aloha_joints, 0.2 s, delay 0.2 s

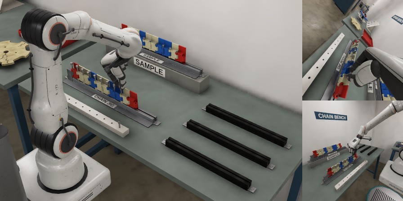R joints -6 0 125 34 53 -128, 508 162 133, 22 -5 -97, 12 99 -3, 0, tips 21 49 176, 24 77 179, 9 64 89, -14 61 80, -31 59 72. Torso joints 516. Base. Camera -471 -874 1097, 60 53 -60, 65 -76 -2
[-0.101, 0.003, 2.178, 0.586, 0.926, -2.227, 0.00, 0.021, 0.049, 0.176, 0.024, 0.077, 0.179, 0.009, 0.064, 0.089, -0.014, 0.061, 0.080, -0.031, 0.059, 0.072, 0.516, 0.000, 0.000, 0.000]

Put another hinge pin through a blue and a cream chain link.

[-0.095, 0.028, 2.171, 0.594, 0.932, -2.241, 0.00, 0.023, 0.057, 0.174, 0.025, 0.067, 0.176, 0.009, 0.064, 0.089, -0.014, 0.062, 0.079, -0.030, 0.059, 0.073, 0.516, 0.000, 0.000, 0.001]
